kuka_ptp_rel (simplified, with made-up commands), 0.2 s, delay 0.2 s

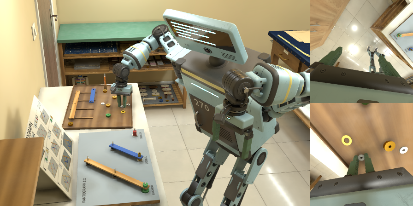R joints 88 117 -94 121 86 -62 -33, 212 -567 18, 0 0 -100, 62 -78 0, 18. L joints 1 132 34 85 128 -99 18, 452 418 389, 0 0 -100, 0 -100 0, 110. Torso joints 445. Base. Camera 1245 1063 1067, -54 -70 -47, -79 61 1

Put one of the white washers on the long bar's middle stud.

R: PTP_REL {A1 1.41, A2 0.57, A3 6.45, A4 2.64, A5 3.05, A6 -6.81, A7 2.06}
R: GRIP(14.0)
L: PTP_REL {A1 -0.17, A2 0.11, A3 0.03, A4 -0.12, A5 0.03, A6 0.05, A7 -0.03}
